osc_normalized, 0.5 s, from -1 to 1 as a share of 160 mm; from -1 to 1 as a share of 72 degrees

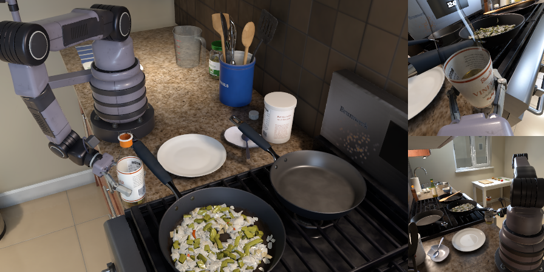R 364 -67 72, 68 65 -34, 69 -72 0, 59. Camera 1083 -213 714, -74 34 -58, 42 91 0

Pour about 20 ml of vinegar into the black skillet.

[-0.112, -0.252, 0.228, 0.000, 0.001, 0.006, -0.07]
